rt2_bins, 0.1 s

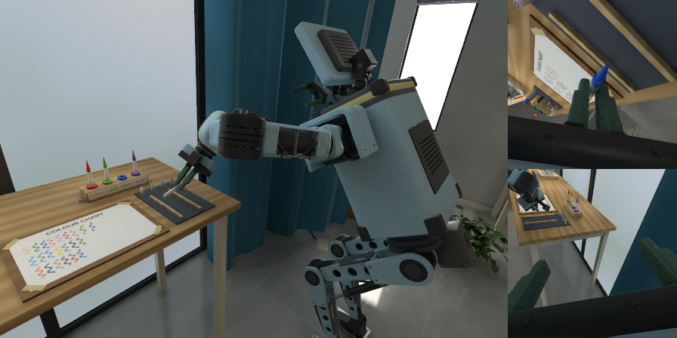R 435 -93 300, 46 86 -24, 86 -36 36, 110. L 436 550 76, 13 67 -73, -87 -28 -41, 9. Base. Camera -231 972 472, 60 -70 -40, -74 -67 6

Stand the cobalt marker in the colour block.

0 128 128 128 128 128 128 0 139 130 131 121 104 142 255 128 128 128
